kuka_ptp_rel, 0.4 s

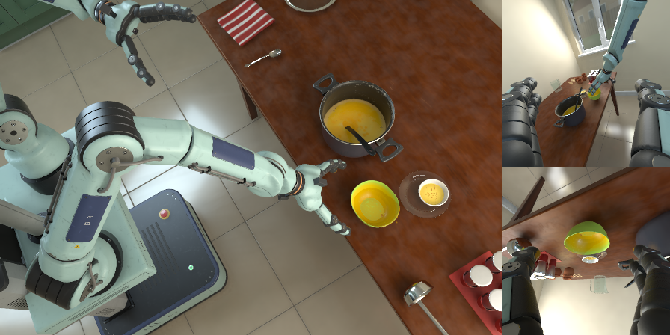R joints -33 47 -50 111 27 -4 -89, 708 -347 155, 56 -29 -78, 46 89 0, 152, tips 0 -89 177, 15 87 178, -15 87 178. L joints 12 7 -6 134 62 79 -94, 511 119 434, 44 -89 -7, -87 -41 -25, 152, tips 0 92 177, 15 -91 178, -15 -91 178. Torso joints 495. Camera 465 -593 1233, 7 38 -92, 86 -49 -13

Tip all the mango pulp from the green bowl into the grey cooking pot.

END
